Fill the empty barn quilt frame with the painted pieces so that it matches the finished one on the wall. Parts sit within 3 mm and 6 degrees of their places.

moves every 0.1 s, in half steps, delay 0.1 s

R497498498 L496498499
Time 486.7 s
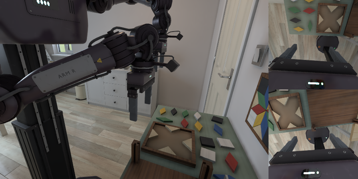C520 R508554344500600500458500409110e427530315 L532534416500600500458500409110e495435472

hold
Re509498487
Re516498477
R498500499e515498478
Re509498490
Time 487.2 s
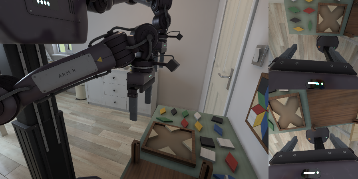C520 R508554344500600500458500409110e429530312 L532534416500600500458500409110e495435472

hold
L497498501
hold
hold
hold
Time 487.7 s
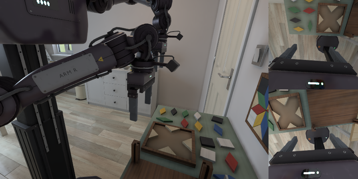C520 R508554344500600500458500409110e430530311 L532534416500600500458500409110e495435472

B501501503
B502505510
B504509520
B506514530
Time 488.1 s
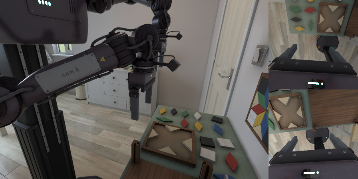C520 R509554346500600500460500408110e431530312 L532533418500600500460500408110e494435474

B508518539
B510522547
B511525554
B512528561
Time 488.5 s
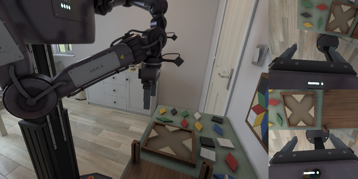C520 R518554365500600500472500404110e444530319 L532534440500600500472500404110e487435488

B513530567
B513533571
B514535575
B515536578
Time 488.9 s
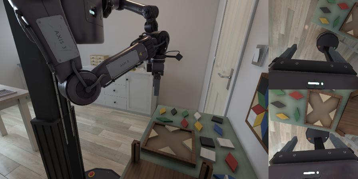C520 R527554396500600500493500400110e463530336 L525534472500600500493500400110e472435509

B515537580
B514537579
B514536579
B514535577
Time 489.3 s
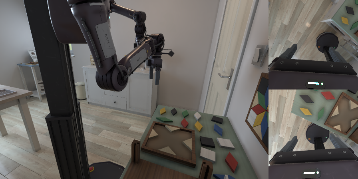C520 R529554435500600500517500401110e481530360 L508534508500600500517500401110e448435531

B514534573
B514532569
B513529564
B511526557
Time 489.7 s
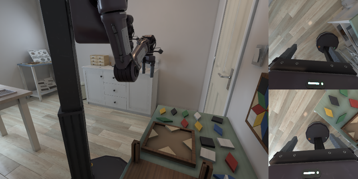C520 R522554470500600500539500408110e493530386 L486534536500600500538500408110e422435546

B510523550
B508519542
B507515534
B505511525
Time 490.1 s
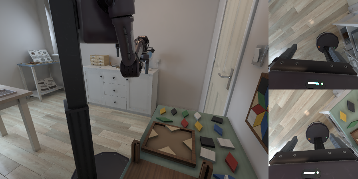C520 R514554491500600499552500414110e497530406 L468534552500600500551500414110e402435552

B503507516
hold
hold
hold
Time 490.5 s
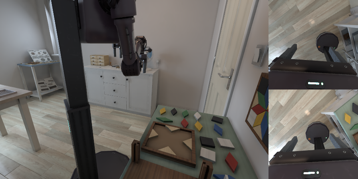C520 R511554496500600500555500416110e498530412 L463534555500600500555500416110e395435553

R499502497 L499502497 B500500500
R498516499e501514506 L497516501e502518501
R497532501e501532506 L497532501e500534500
R498544499e499542504 L497544498e502542501
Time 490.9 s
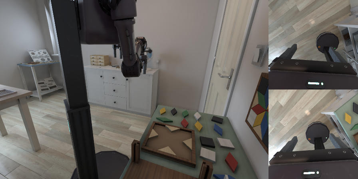C520 R511557496500600500555500416110e498531412 L463536555500600500555500416110e396437553

R499550497e497542501 L499550497e505544503
R501546496e499540502 L501546496e505542503
R501540496e501540503 L501538496e502540501
R499538497e501540506 L498536496e500540500
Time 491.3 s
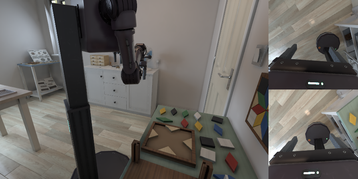C520 R511567496500600500555500416110e497541412 L463547555500600500555500416110e396446554

R499536497e501540506 L498534496e500540500
R499524497e502538508 L499524497e498536499
R499508497
hold
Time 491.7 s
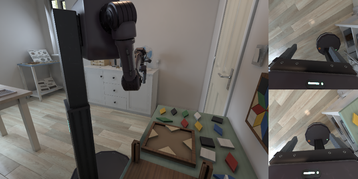C520 R511574496500600500555500416110e498550412 L463554555500600500555500416110e395455553

L498498496
hold
hold
R508500477500504500500
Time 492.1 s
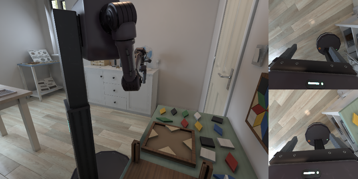C520 R511574496500600500555500416110e498550412 L463554555500600500555500416110e395455553

R518500452500510500500
R528502427500516500500e492512444
R532502413500520500500e462512438
R535502405500520500500e443508442
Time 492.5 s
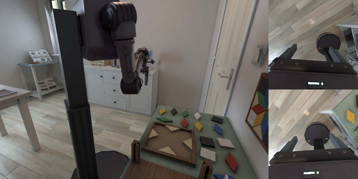C520 R516574485500600500547500412110e497552405 L463554555500600500555500416110e395455553

R536502404500520500500e453504441
R536502404498522499500e471500439
R538502405498522499500
R538502405500520500500
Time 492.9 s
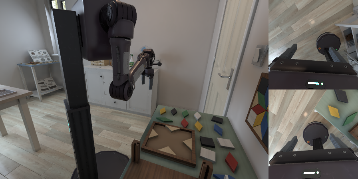C520 R524574464500600500532500405110e487553390 L463554555500600500555500416110e395455553

R538502405500520500500
R536502404498520499500
R536502404498522499500
R538502405500522500500
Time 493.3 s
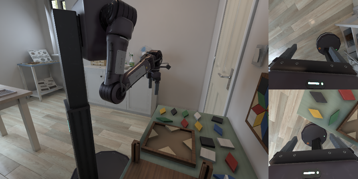C520 R532575443500600500517500402110e479550379 L463554555500600500555500416110e395455553

R530502424500516500500
R515502460500508500500
hold
hold
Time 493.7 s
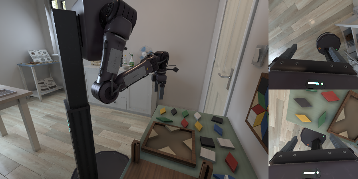C520 R538575430499600500507500400110e471548376 L463554555500600500555500416110e395455553

hold
hold
R503498499499498497500
R513498509500494493500
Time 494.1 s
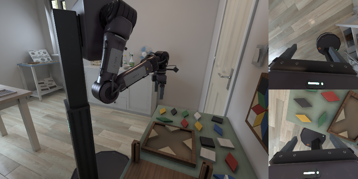C520 R538575431500600500508500400110e472548376 L463554555500600500555500416110e395455553

R527496521500488486500
R541494532501482477500
R552490545503474471500
R560486558504468466500
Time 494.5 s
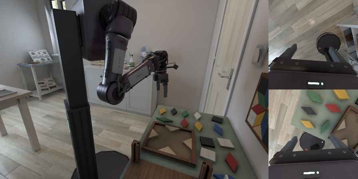C520 R545574437513599501519498402110e478549374 L463554555500600500555500416110e395455553

R564482570504462462500
R564480580505456457500
R557480587506450456500
R550484587505444457500
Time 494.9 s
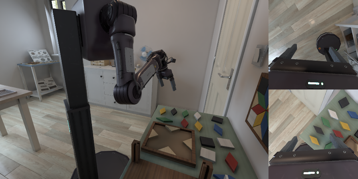C520 R559571453540591511546490412110e495548370 L463554555500600500555500416110e395455553

R541490583501440460500
R531502572497438464500e597456478
R526520551493436471500e596444473
R524538521489438481500e591432470
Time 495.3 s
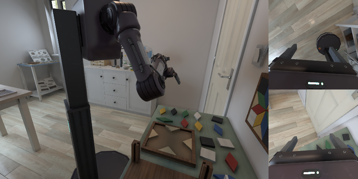C520 R567570471555577532575472440110e517541366 L463554555500600500555500416110e395455553

R528552487483444489500e581422466
R531560451476452496500e571414463
R538564412471460504500e560408461
R547562377468472512500e546404456
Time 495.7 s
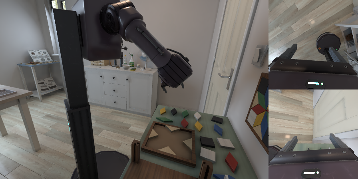C520 R574582466546579540589460479110e535524358 L463554555500600500555500416110e395456553

R550552348468484519500e531406458
R546536328468494522500e516410458
R538520318470504526500e504418459
R529504317474512528500e494426462
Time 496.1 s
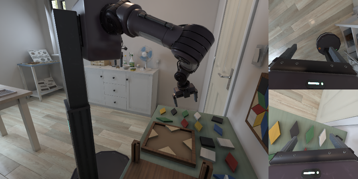C520 R585592431530592524595470497110e542503348 L463554555500600500555500416110e395456553

R514492326478518526500e486434464
R501484341483522525500e481444468
R492480362486524524500e480456472
R487478383488522521500
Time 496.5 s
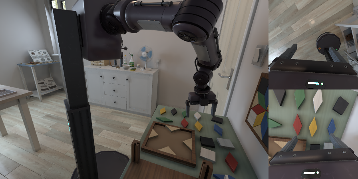C520 R587590394513599506598488485110e538487340 L463554555500600500555500416110e395456553

R483480407493520517500
R484484431497516512500
R487488455497512508500
R491492477
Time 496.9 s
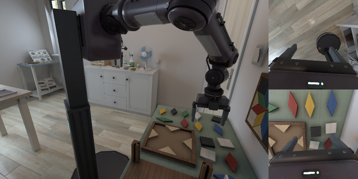C520 R584587376501600501596499472110e534481335 L463554555500600500555500416110e395456553

R496496492499502502500
hold
hold
hold
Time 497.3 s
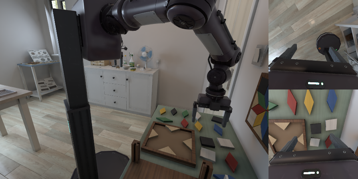C520 R584586374500600500595500470110e533480334 L463554555500600500555500416110e395456553

hold
hold
R496498502
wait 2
R501518498500500500460
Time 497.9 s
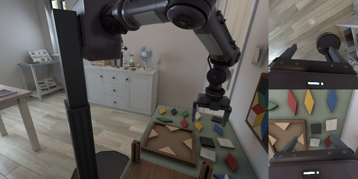C520 R584586374500600500595500470110e533480334 L463554555500600500555500416110e395456553

R505538496500500500460
R509554494500500500460
R512560493
R509554494500500500468
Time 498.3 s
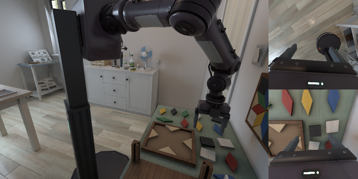C520 R586595373500600500596500470092e535483336 L463554555500600500555500416110e395456553

R504540493
R501518496
R498504499
hold
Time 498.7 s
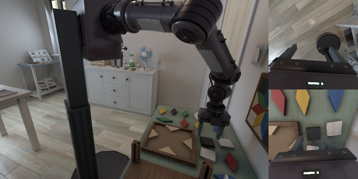C520 R587603373499600500596501470067e538488339 L464554555500600500555500416110e395456553

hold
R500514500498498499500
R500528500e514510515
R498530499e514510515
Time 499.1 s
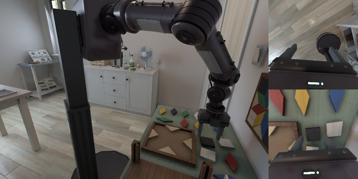C520 R587605372500600499596500471067e538489340 L463554555500600500555500416110e395456553

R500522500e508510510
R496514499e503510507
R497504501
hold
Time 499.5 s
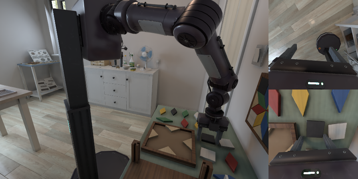C520 R587610373500600500596500471067e540491342 L463554555500600500555500416110e395456553

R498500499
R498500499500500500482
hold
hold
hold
